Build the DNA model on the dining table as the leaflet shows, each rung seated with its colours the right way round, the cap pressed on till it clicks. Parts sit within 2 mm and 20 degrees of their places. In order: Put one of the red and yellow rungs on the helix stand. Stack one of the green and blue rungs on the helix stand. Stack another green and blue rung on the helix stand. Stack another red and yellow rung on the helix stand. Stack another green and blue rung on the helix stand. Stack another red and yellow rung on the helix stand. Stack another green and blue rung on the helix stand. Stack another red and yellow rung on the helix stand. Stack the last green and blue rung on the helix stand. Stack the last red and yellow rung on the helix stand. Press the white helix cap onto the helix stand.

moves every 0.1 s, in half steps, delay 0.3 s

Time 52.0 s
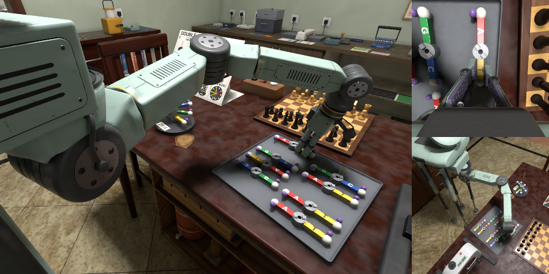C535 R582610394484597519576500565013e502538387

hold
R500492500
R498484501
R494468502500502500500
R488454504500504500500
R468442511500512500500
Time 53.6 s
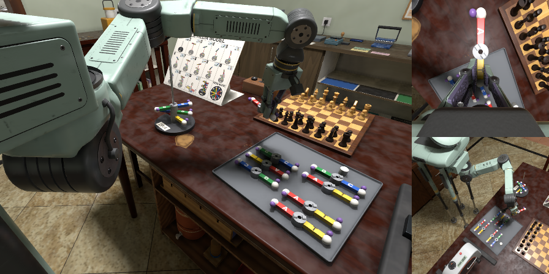C535 R547579405494597525596499527013e464519396

R395436536500540503500
R396436535500538503500
R393434538500540503500
R395436536498538501500
R395438536500538500500
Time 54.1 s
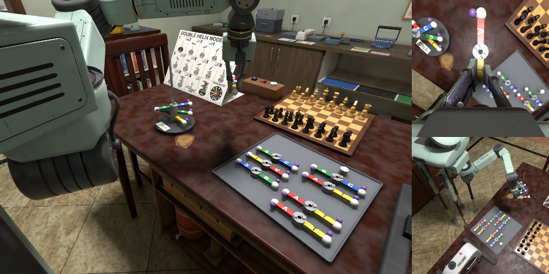C535 R520562415503597525600500491013e432515393

R395440536500536500500
R392444536501534502500
R395456536500526503500
R398472534498518501500
R407486532
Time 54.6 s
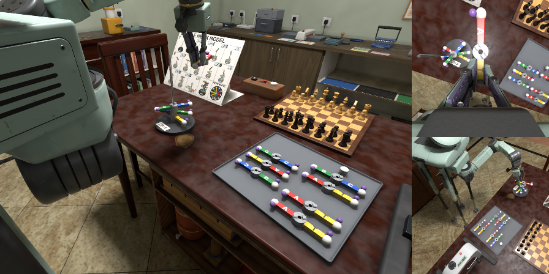C535 R493546424511597523591499458013e408518384

R420496527
R443500520501500502500e473506478
R466500511e483494480
R484500505e490492487
Re496496495
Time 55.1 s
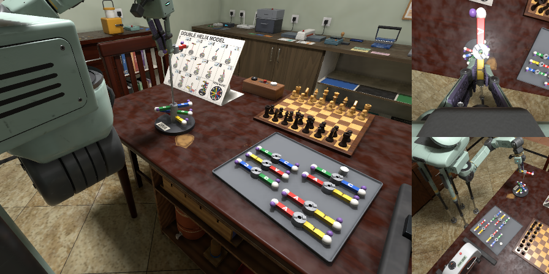C535 R469540432513597521586499449013e395523376

hold
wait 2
R498502501
R498506501
R498510501
R500510500
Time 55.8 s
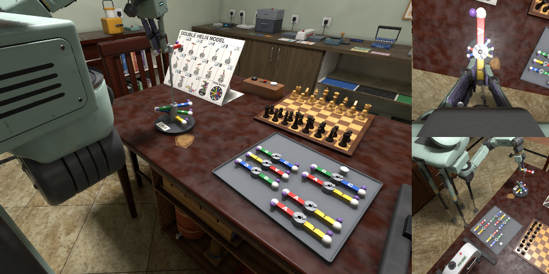C535 R466541433513597521586500449013e392523374

R500510500500502500500
R500510500
R500510500
R500510500
R500510500
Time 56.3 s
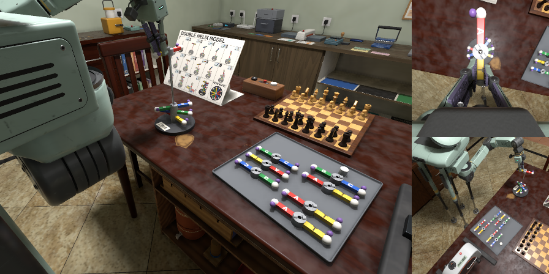C535 R466543433513597521585500448013e392524374

R500510500
R500506500
R500504500
hold
hold
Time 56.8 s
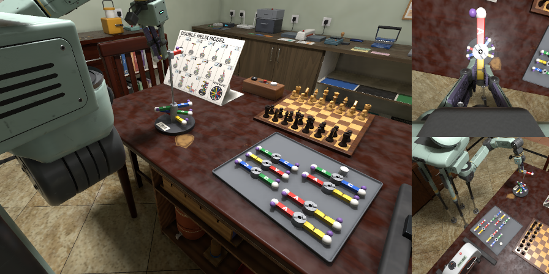C535 R466546433513597521585500448013e391525374

hold
R500510500
R500524500
R500550500
R500570500
R500592500
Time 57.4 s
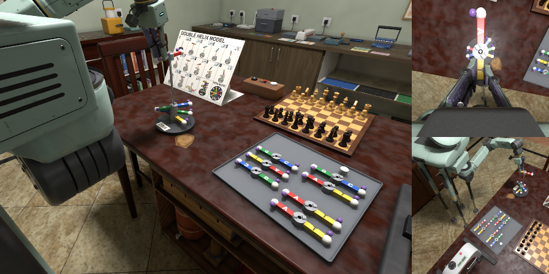C535 R466547433513597521585500448013e391526374

R499602498
R500606500
R500602500
R500588500
R499570498
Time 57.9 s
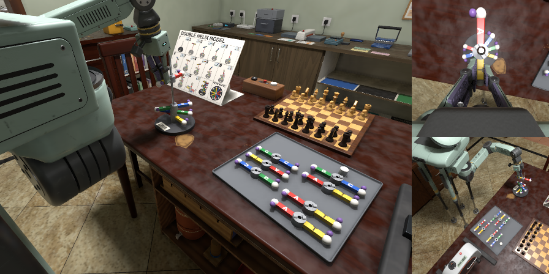C535 R466568433513597521585500448013e387536373

R499550498
R502530499
R500514500
R500506500
hold
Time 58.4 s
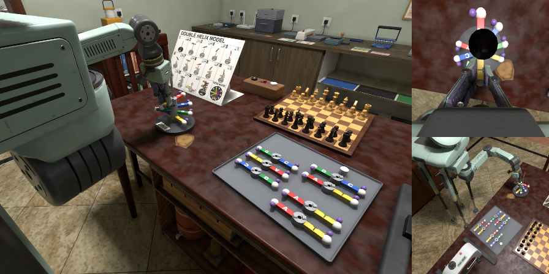C535 R466587433513597521585500448013e384548372

hold
R500502500500500500513
hold
hold
hold
hold
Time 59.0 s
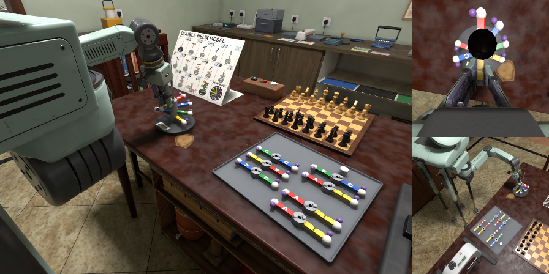C535 R466588433513597521585500448014e384549371

hold
R499496498
R499490498
R498478491
R502466479
R511462462500496500503
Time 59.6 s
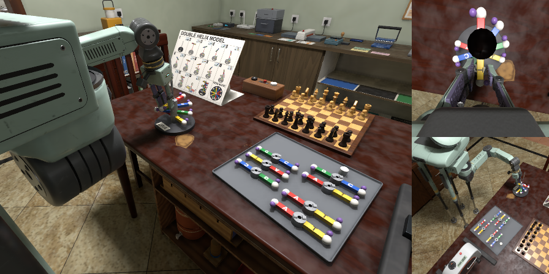C535 R466588433513597521585500448026e384549371

R528464441500492500500
R551476424500482500500
R572494416498472501500
R588512414498462501500
R598522417499456498500
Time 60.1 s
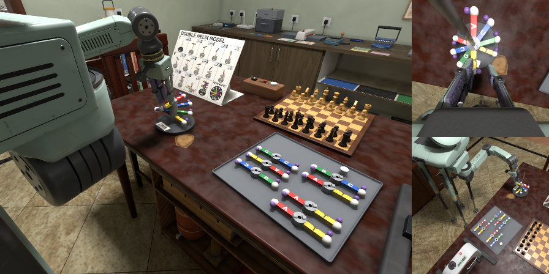C535 R468580425513597522587500450029e383544370

R603526418499452498500
R603528420499452498500
R606528418499450498500
R603528418499450498500
R602526419499450498500
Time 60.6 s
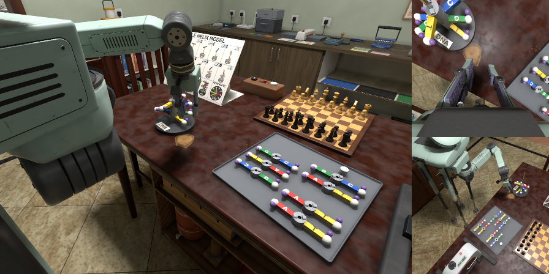C535 R490583404504597525598500482029e398533382

R603526418499450498500e663484540
R606526418499448498500e668492527
R606528418499448498500e667500512
R598526421499452498500
R587522430499458498500
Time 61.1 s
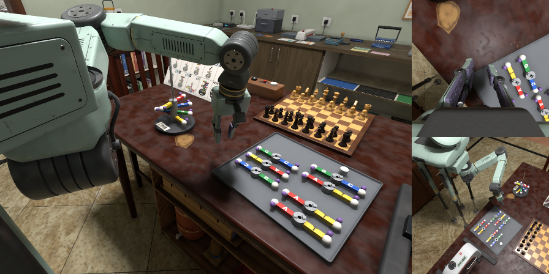C535 R517590383493597524597500526029e436524397

R571518444500466497500
R547512462500478497500
R524506482499488498500
hold
hold
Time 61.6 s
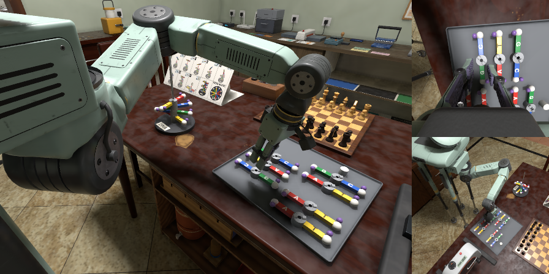C535 R541596364484597520579500561029e473525397

R500500500
hold
R500506500
R500520500
R498534501
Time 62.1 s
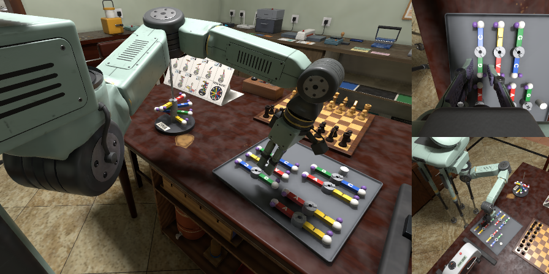C535 R544597361483597519576500566029e477525396

R498548501
R500548500
R500540500
R500524500
R500512500
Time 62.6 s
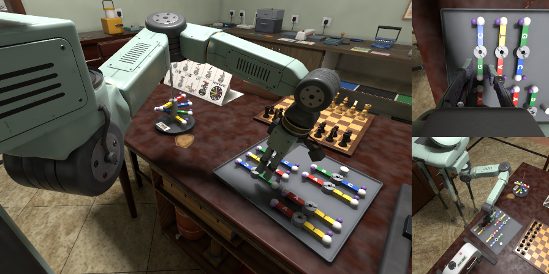C535 R543603361484597518576500565029e478528396

R500506500
hold
hold
R500500500502500499471
hold
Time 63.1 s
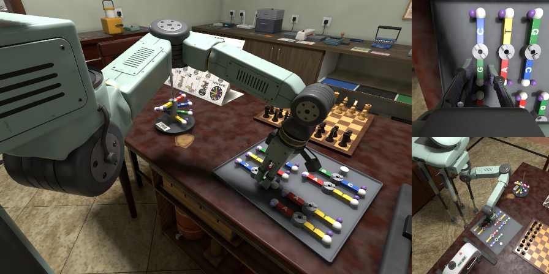C535 R544609361484597519576500565029e479531397

hold
hold
hold
hold
hold
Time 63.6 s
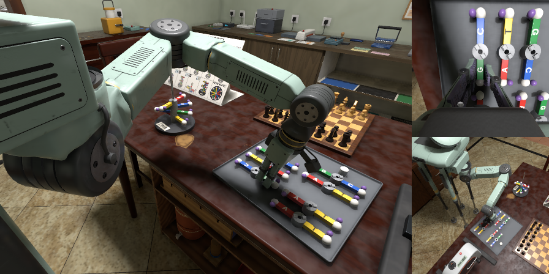C535 R543610361484597519576499565015e479531397

hold
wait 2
R500492500
R498482501
R494464505500502500500
R488450511498504501500
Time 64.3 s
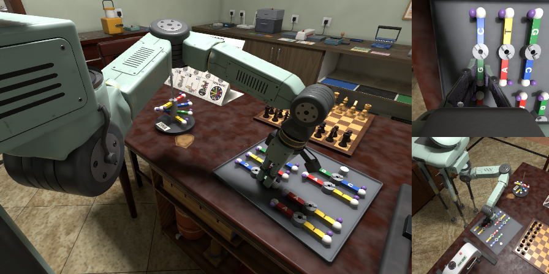C535 R543610361484597519576499565013e479531397

R474434525500508503500
R458424541501512502500
R440418557500518500500
R428416571500522500500
R420414577501524502500e378478497
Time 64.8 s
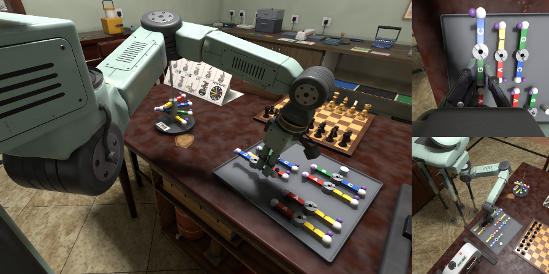C535 R541599364484597519578500563013e473526397

R419414578501524502500
R422416576500524503500
R422416579500524503500
R422416579501524502500
R422416579501524502500
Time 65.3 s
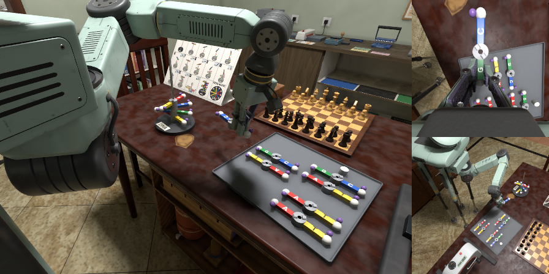C535 R523578381489597522588499547013e444518397

R422416576501524502500e419494466
R420416577501526502500e425476454
R420418580501524502500e435480456
R422426579501522502500e449496468
R420446580501518502500e452494466
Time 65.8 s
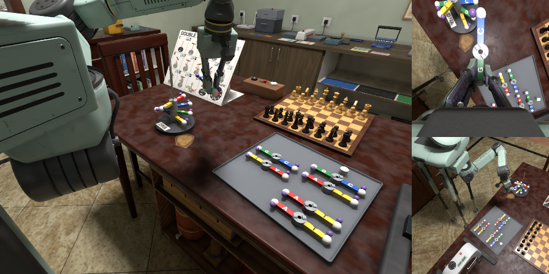C535 R503556401494597524596499527013e419518390

R420468577501512502500e454486462
R426488571e461498472
R437502562e471512484
R453510548
R472506529
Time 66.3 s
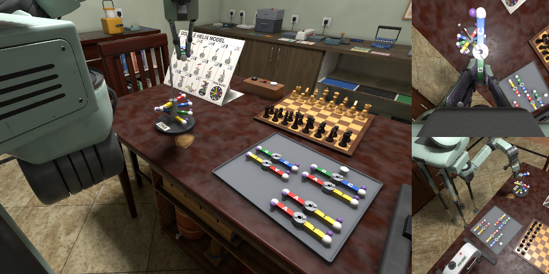C535 R482540421498597524600500509013e404514380

R488502511
hold
hold
R500500500
R500500500500502500500
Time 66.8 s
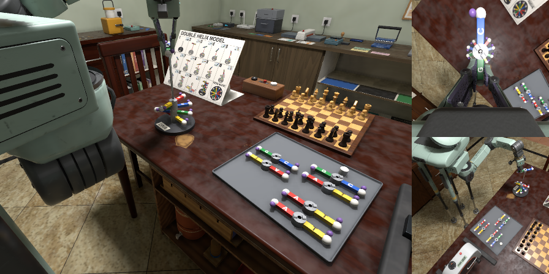C535 R472540431498597525600500509013e400517377

R500502500
R500506500
R500508500
R500510500
R500510500
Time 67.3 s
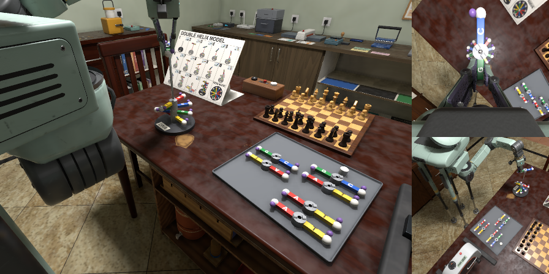C535 R472541432498597525600500508013e400517377

R500510500
R500510500
R500510500
R500510500
R500510500
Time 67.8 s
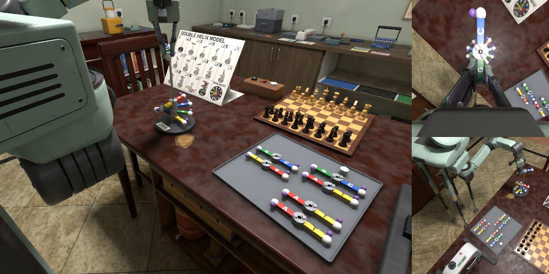C535 R472543432498597525600500508013e399518377

R500508500
R500506500
hold
hold
hold
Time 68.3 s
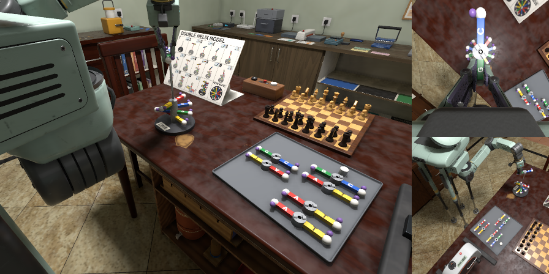C535 R472546432498597525600500508013e398519377

R500510500
R500524500
R500546500
R500564500
R500582500
R500592500
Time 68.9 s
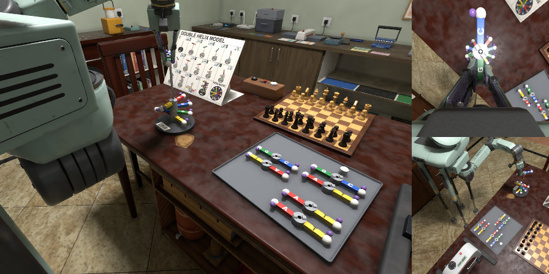C535 R472549432498597525600500508013e398521378

R500594500
R500592500
R500574500
R499562498
R500540497
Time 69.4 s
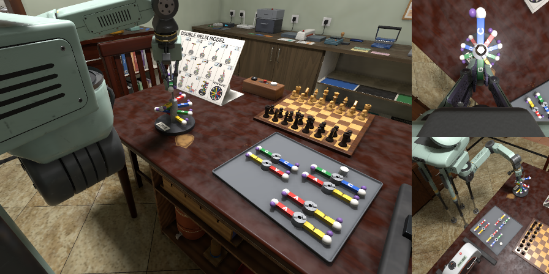C535 R472571432498597525600500508013e394531378

R500524500
R500510500
R500504500
hold
R500502500
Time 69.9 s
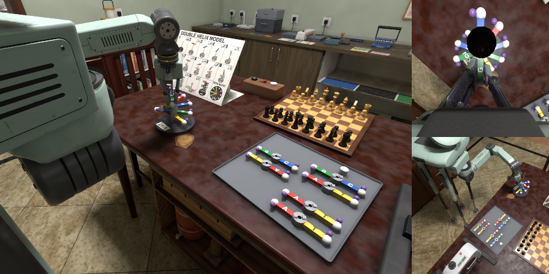C535 R472583432498597525600500508013e392537378

hold
hold
R500502500500500500513
hold
hold
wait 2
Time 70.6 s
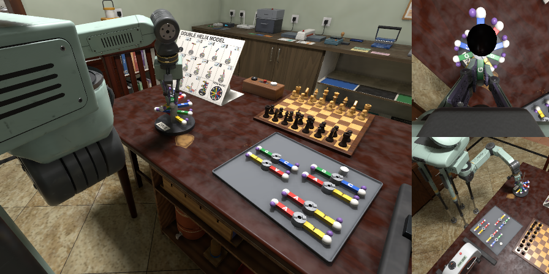C535 R472583431498597525600500508015e392538378

hold
R500496500
R499490498
R500480490
R502466479
R511460462500500500503
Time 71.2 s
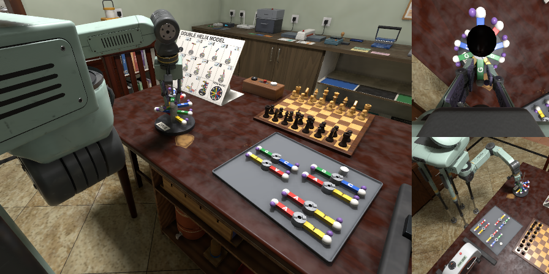C535 R472583431498597525600500508026e392538378

R526466445500496500500
R550482430497490500500
R572500426497484500500
R591518424500480500500e570482550
R604528425500478500500
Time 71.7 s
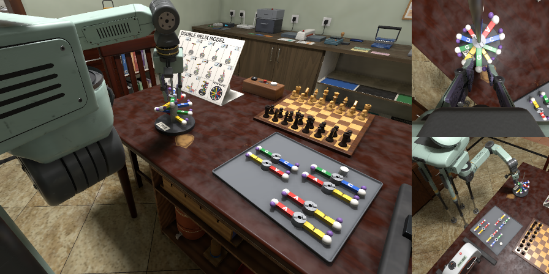C535 R474576424498597526600500509029e392533377

R609532428500476500500
R611534432499474498500
R608534434499476498500
R610534430499476498500
R612534429499476498500
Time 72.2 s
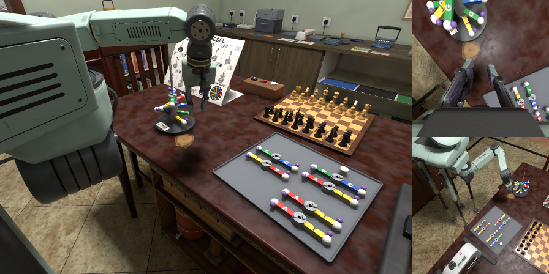C535 R497580405493597525596500526029e411527389

R608532431499476498500
R607532432499476498500
R608532434499476498500
R604532435500476497500
R594528439502478499500e618522487
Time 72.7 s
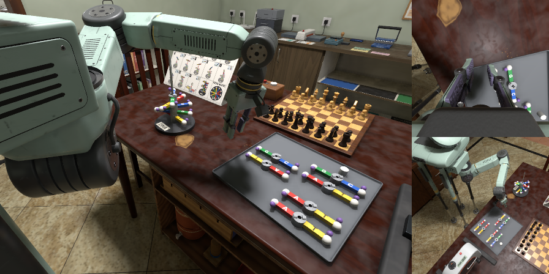C535 R525589387488597522588500547029e446524399

R574522452500484500500e589522486
R550516470499490498500
R526508485
R509502496500498497500
R502500499
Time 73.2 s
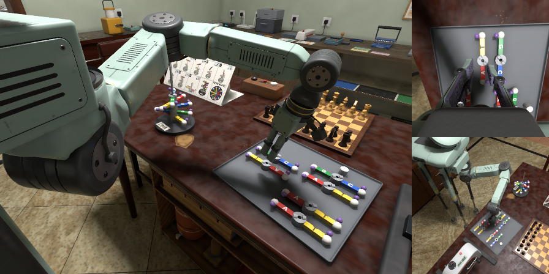C535 R549596371483597520577501563029e478528396

hold
hold
R500512500
R500528500
R500544500
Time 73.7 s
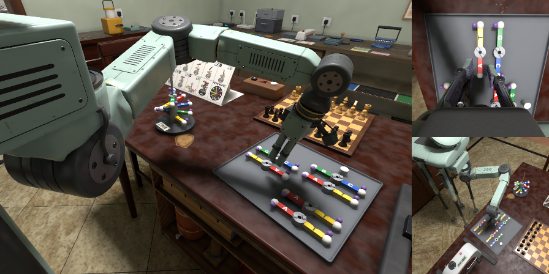C535 R553597369484597519576500565029e481529395

R502548499
R499544498
R500532500
R500520500
hold
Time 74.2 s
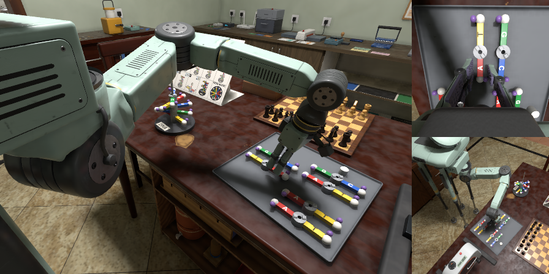C535 R553606369484597519576500565029e482533396

R500502500
R500500500500498500471
hold
hold
hold
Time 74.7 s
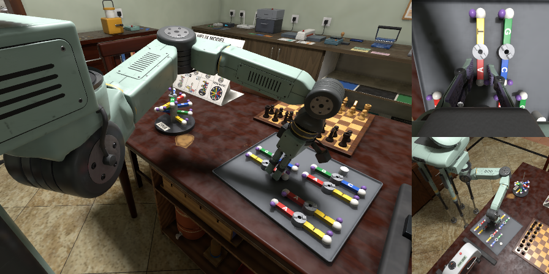C535 R553609369484597519576500565029e483535396

hold
hold
hold
hold
R500494500
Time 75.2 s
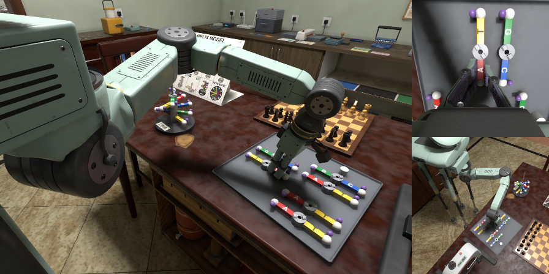C535 R553609369484597519575500566013e483535396

R500484500
R497466502
R490450507
R477434520
R464424532
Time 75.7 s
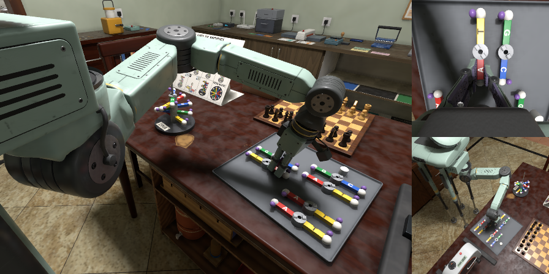C535 R553607369484597519575500566013e482534396

R448414547
R435410554
R429410558
R427408562
R428412561
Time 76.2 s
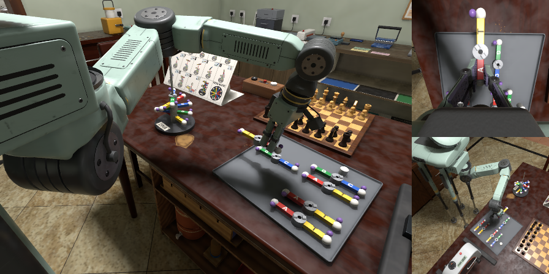C535 R544589377484597519575499566013e472525397

R427408562
R428410561
R428410561
R430412560
R428412561
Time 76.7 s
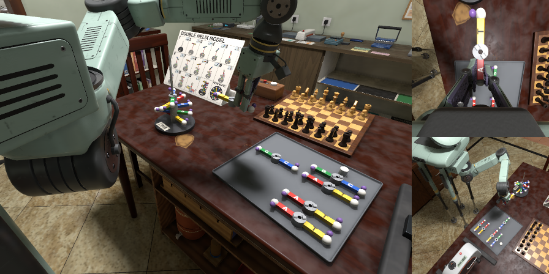C535 R525565393485597519575499566013e448515395

R428422561
R425434564
R423458568
R418478571
R418496571e442498476
